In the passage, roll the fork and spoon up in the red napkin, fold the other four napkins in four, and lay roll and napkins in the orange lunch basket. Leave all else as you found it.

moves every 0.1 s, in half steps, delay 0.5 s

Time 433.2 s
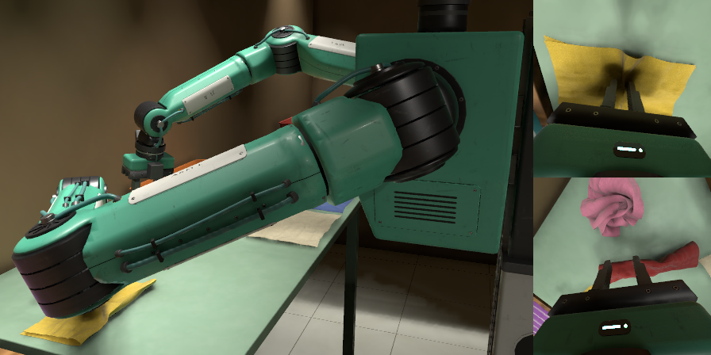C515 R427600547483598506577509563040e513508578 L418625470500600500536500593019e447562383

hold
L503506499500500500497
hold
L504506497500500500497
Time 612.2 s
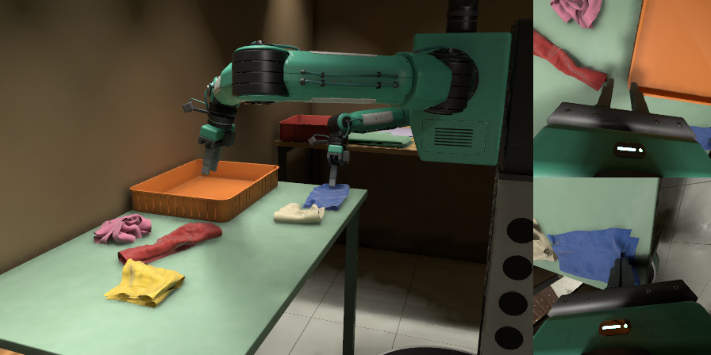C515 R554622668485591460520542589002e647568728 L462588582476596510537500593030e498518488

R508500524471504508500
R508500524471504510500
R508500524469504509500
R508500524469504509500e530536470
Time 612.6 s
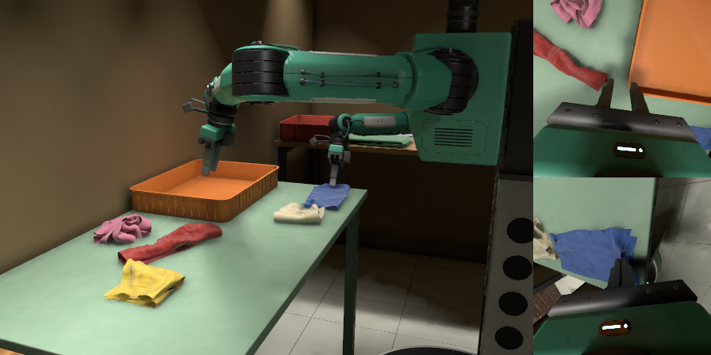C515 R554622669483588456520547586002e652574724 L461588582476596510537500593030e498518488

R506500519473502509500e527590437
R505500512480500508500e516628403
R506500510485500504500e496648373
R508502506491502500500e483616389
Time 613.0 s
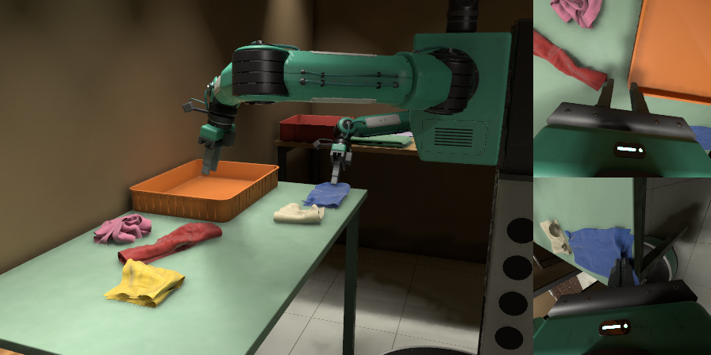C515 R556622675477576439518565574002e660570725 L462588582476596510537500593030e498518488

Re485556444
R502500496500500500500
hold
hold
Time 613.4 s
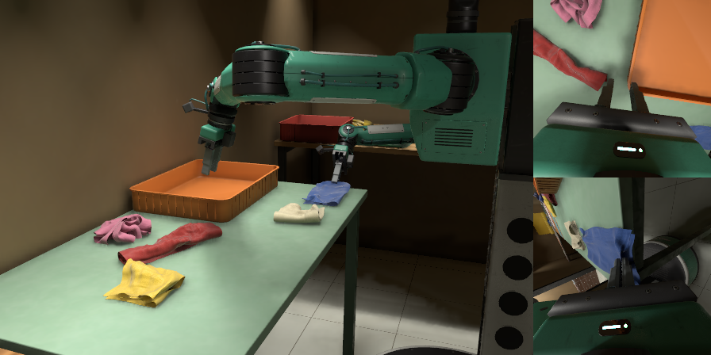C515 R557622679471560426514579559002e666585713 L462588582476596510536500593030e498518488

R500498500501500498506
R500498500499502497512
R501498498499502497500
R501498498498502495500
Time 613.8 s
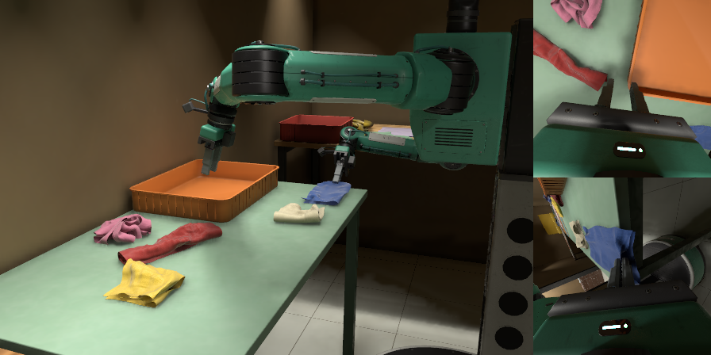C515 R558623680470557424514582556002e664600698 L461588582476596510537500593030e498518488

R500496500498504495500
R503494504498504495500
R510488516496506494500
R515484528494508490504
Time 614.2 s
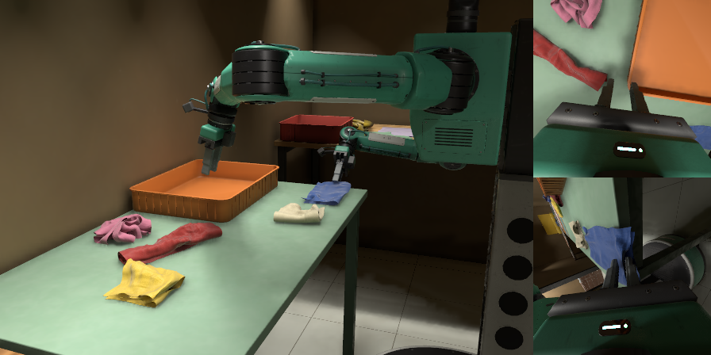C515 R558623680470557424516582555014e664600698 L462588582476596510537500593030e498518488

R518486531495506493500
R515496528497504496526
R510510521
R505522513
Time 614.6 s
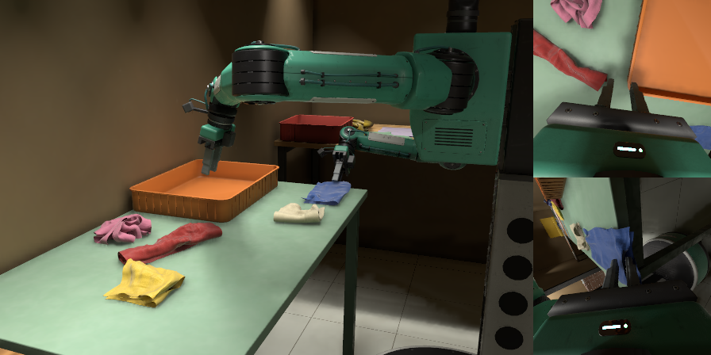C515 R558622681471557423520582554014e664600699 L461588582476596510537500593030e498518488

R504518506
R502504501500500500500
hold
R501498498
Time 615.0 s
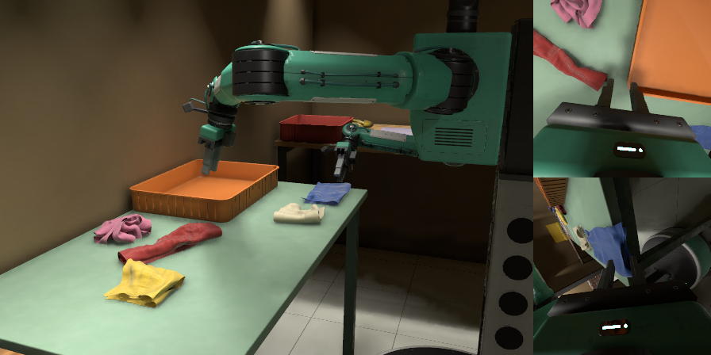C515 R561620687470556423526583550039e666597701 L462588582476596510537500593030e498518488

R502500496
R498504490
R495510482
R493514479
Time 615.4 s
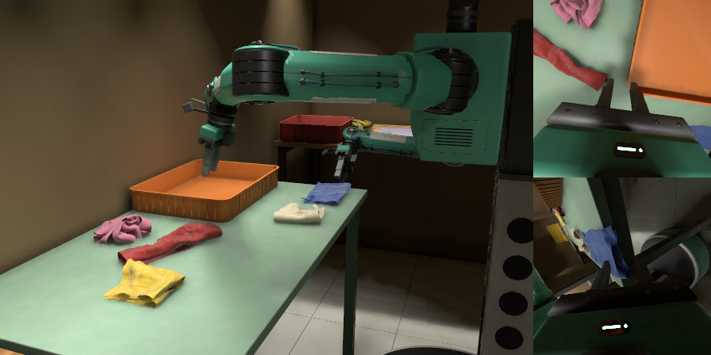C515 R561624689470556423527583549044e666597700 L461588582476596510536500593030e498518488

R492516476
R493514479
R495510482
R498504490
hold
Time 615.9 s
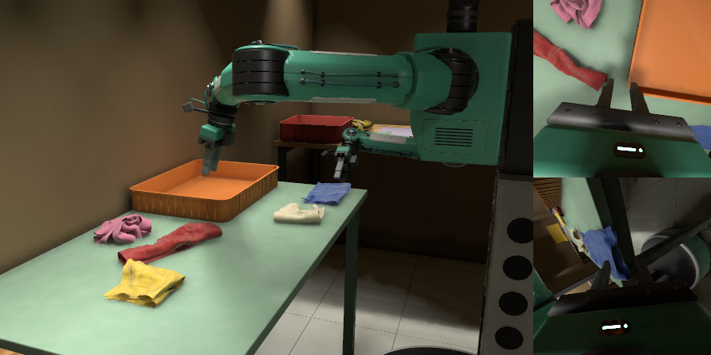C515 R561625688470556423527583549044e666598700 L462588582476596510537500593030e498518488

hold
R502496496500500500496
R500494496
R500492496
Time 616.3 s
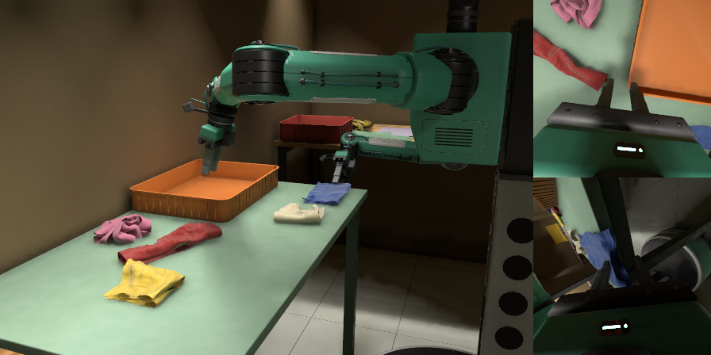C515 R559628683470556423527583549044e665600698 L461588582476596510537500593030e498518488

R500490496
R501490494
R501492494
R500492496500498500496
R498490495
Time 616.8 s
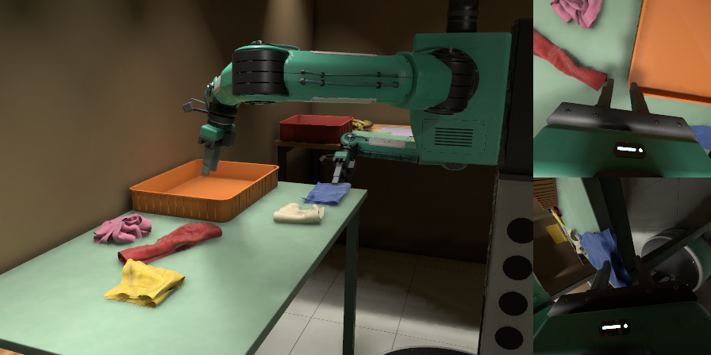C515 R559628682470556423527583549044e665600698 L462588582476596510537500593030e498518488

R498490495500500500496
R501492494
R501492494500500500496
R500492496
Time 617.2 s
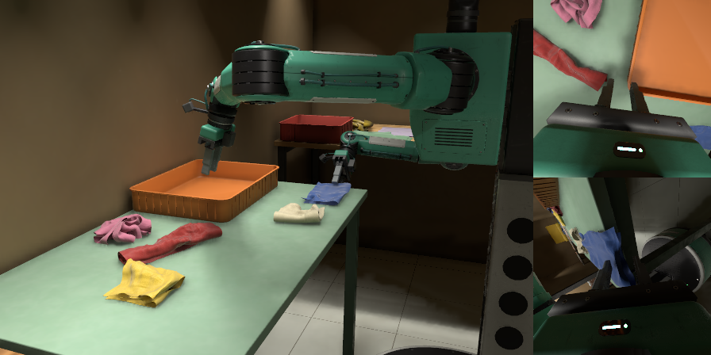C515 R558626681470556423527583549040e665600698 L462588582476596510537500593030e498518488

R499496497500500500496
R501498498
R501498498500500500496
hold
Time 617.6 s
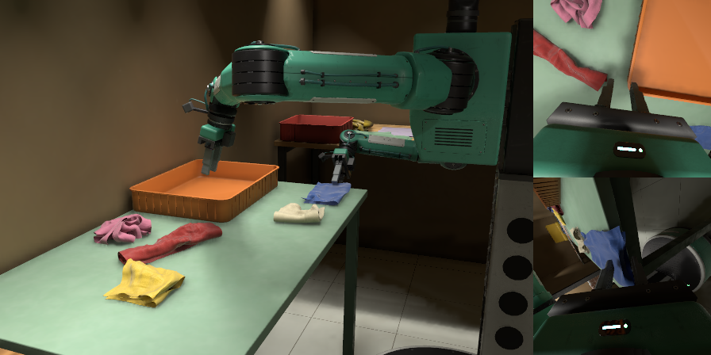C515 R558625681470556423527583550032e664600698 L461588582476596510537500593030e498518488

R503498499500500500496
hold
R501498498500500500496
R501498498
